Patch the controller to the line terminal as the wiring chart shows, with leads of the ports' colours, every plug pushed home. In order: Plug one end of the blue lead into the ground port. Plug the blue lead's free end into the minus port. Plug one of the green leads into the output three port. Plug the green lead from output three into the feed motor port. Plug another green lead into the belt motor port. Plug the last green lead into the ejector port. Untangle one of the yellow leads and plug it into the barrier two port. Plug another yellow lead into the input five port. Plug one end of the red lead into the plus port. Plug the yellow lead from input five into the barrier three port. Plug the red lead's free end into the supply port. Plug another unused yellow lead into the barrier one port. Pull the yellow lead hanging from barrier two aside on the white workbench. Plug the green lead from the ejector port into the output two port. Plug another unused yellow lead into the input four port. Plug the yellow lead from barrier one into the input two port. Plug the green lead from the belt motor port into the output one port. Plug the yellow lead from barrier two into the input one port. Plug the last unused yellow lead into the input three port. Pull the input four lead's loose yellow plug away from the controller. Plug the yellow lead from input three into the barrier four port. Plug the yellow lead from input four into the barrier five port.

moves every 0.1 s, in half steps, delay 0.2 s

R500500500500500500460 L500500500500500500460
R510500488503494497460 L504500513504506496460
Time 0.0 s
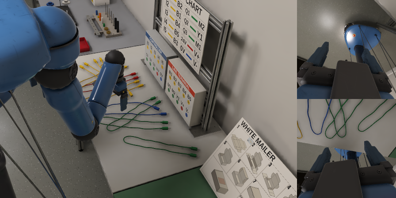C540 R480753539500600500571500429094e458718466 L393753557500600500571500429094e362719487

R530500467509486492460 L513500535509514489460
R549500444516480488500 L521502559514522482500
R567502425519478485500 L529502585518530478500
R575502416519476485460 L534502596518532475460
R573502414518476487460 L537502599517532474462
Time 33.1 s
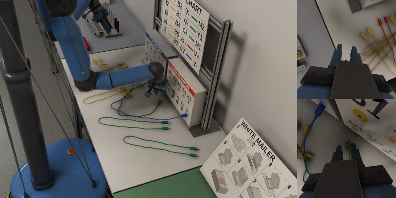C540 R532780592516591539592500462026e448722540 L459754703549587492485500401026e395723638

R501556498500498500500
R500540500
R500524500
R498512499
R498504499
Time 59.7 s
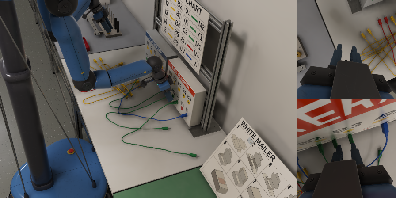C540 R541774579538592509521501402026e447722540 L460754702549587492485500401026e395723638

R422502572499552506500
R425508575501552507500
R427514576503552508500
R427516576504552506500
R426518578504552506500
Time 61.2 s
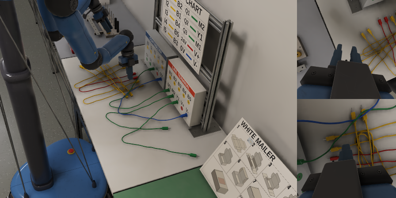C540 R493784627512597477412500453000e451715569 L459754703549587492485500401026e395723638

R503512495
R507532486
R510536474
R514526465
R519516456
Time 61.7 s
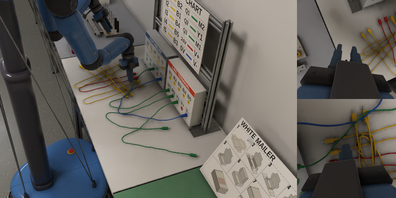C540 R494788625512597477412500452000e451715568 L459754703549587492485500401026e395723638

R521510450
R521508446
R521504446
R521502446
R521500446
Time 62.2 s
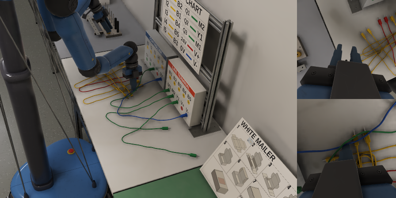C540 R499792611512597478412500452000e450719560 L459754703549587492485500401026e395723638

R517500449
R515500454
R511500463
R507500477498500499526
R498494499
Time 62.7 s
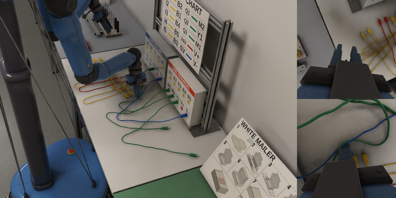C540 R504792598512597478412500452000e447721551 L459754702549587492485500401026e395723638

R490486522
R480474537494500495500
R470458546485500491500
R463452540480500491500
R460454528482500492500
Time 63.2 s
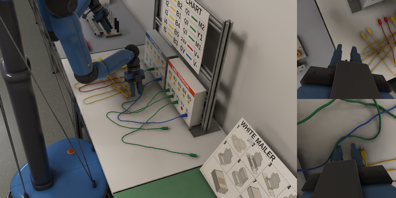C540 R501788601515595474412500452026e447721551 L459754702549587492485500401026e395723638

R470468512487500494500
R488486503
hold
hold
hold
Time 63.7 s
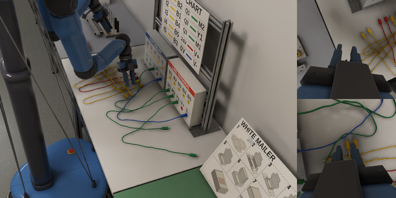C540 R494780607520591463412500452026e446720557 L459754703549587492485500401026e395723638

hold
R500512500507500503494
R500526500516498508500
R501534498519498511500
R502538496517498510500
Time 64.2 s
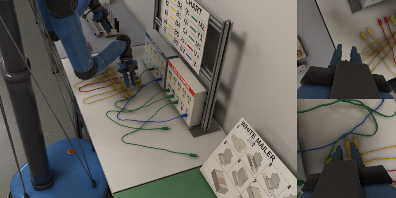C540 R494782607518592467412500452026e446720557 L459754703549587492485500401026e395723638

R501540498511498505500
R500536500
R499524502
R499512502
hold
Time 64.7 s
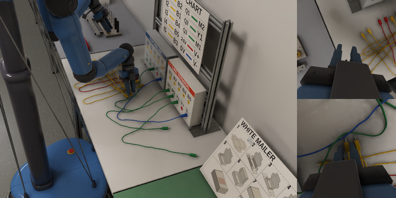C540 R495792606513596476413500451020e445721553 L459754702549587492485500401026e395723638

R500500500
R501500498500500500480
hold
hold
hold
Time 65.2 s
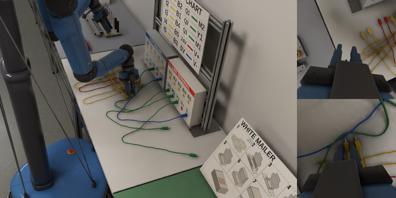C540 R495793606513596476413500451020e446721553 L459754702549587492485500401026e395723638

hold
hold
hold
hold
R504472495500490500500
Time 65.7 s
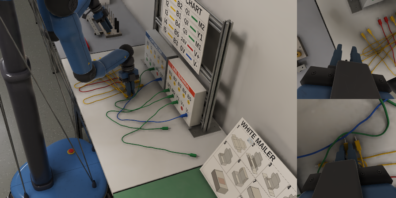C540 R495793606513596476413500451011e446721553 L459754703549587492485500401026e395723638

R511444490498478499500
R529428476497460496500
R546420464495444496500
R554426455495438496500
R560434451494436495500
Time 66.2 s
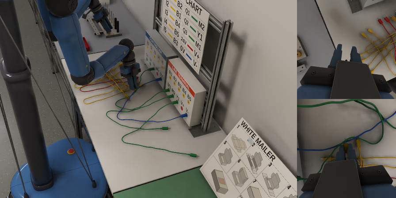C540 R499780603520596480427501432011e443722549 L459754703549587492485500401026e395723638

R566444454494436493500
R568450454497436492500
R571458458499436493500
R571464462499436493500
R573470468499436493500
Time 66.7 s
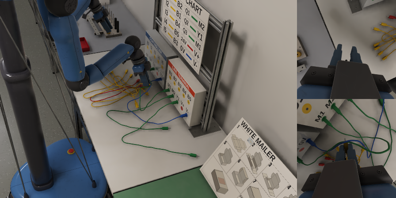C540 R517764590534594494480501402011e440723540 L459754703549587492485500401026e395723638

R573478477500438491500
R562490489499450493500
R547500500500466496500
R525502503501482498500
hold
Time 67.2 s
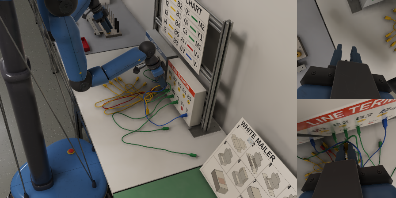C540 R535759584537592513533500406011e443723540 L459754702549587492485500401026e395723638

hold
R498498499
hold
hold
hold
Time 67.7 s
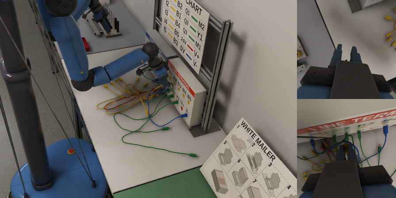C540 R537759584537592516538501408011e446723541 L459754702549587492485500401026e395723638

R504498502
R505498503
R507498503
R512496503
R512498503
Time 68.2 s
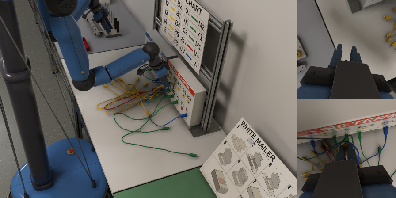C540 R538759585537592516538501408011e446722541 L459754703549587492485500401026e395723638

R510500502
R509500504
R511498505
R511498505
R510498502
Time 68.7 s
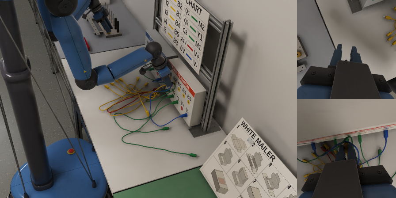C540 R541759586537592516538501408011e449722542 L459754703549587492485500401026e395723638

R511498505
R513498506
R514498507
R514498507
R518498508
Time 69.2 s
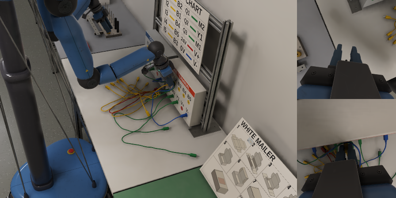C540 R543759587536592515538500407011e452721543 L459754702549587492485500401026e395723638

R522498510
R524498511
hold
R505502503501500498500
hold
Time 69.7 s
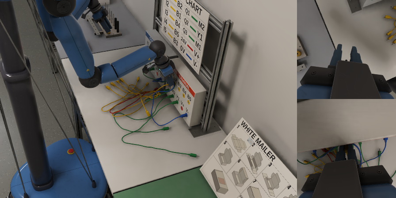C540 R544759587534593514538500407011e454721544 L459754702550586492485500401026e395723638

hold
hold
hold
hold
R508500506502498496500
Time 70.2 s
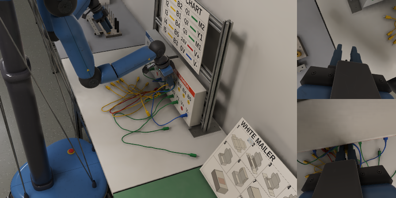C540 R543759587535593514538500407011e453721544 L459754702549587492485500401026e395723638

R512498508
R517498510502500496500
R522498510
R524498511
R527498513
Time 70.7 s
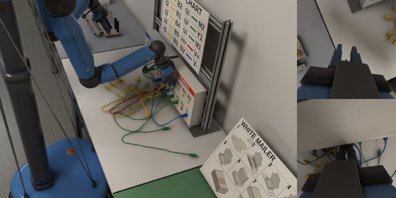C540 R544759587535593514537500407011e453721544 L459754702550587492485500401026e395723638

R505504503500500500500
hold
hold
hold
hold
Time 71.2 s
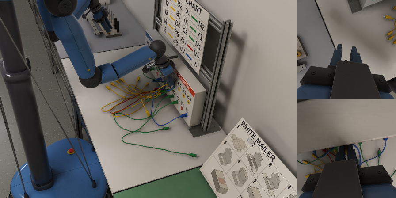C540 R544759587534593514537500407011e454721545 L459754702549587492485500401026e395723638

hold
R492504498
R474504490
R442504477
R415500465
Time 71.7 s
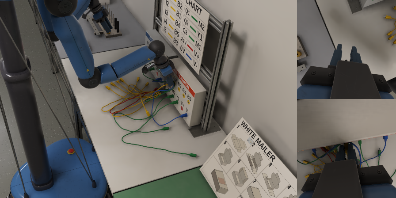C540 R542759586535593514537500407011e453721544 L459754703549587492485500401026e395723638

R409486458
R414478457501500498500
R418478457501500498500
R422478459501500498500
R435480465501500498500
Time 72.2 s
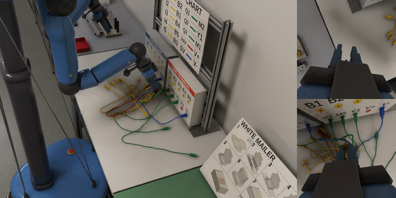C540 R520756576536592515538500407011e433723534 L459754702549587492485500401026e395723638

R451486473
R472492485
R491496496500500500500
hold
hold
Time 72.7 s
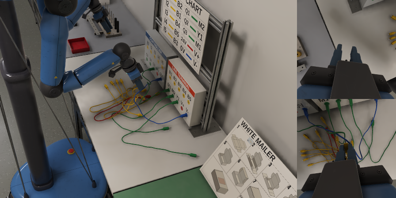C540 R507752569537592515538500407011e417721526 L459754702549587492485500401026e395723638

hold
hold
R499500497
hold
R498500499
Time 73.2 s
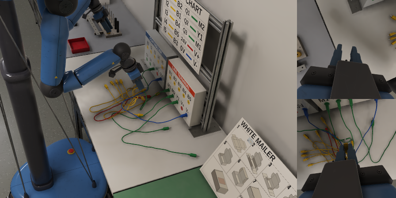C540 R507752569537592515538500407011e417721526 L459754703549587492485500401026e395723638

hold
hold
hold
hold
hold
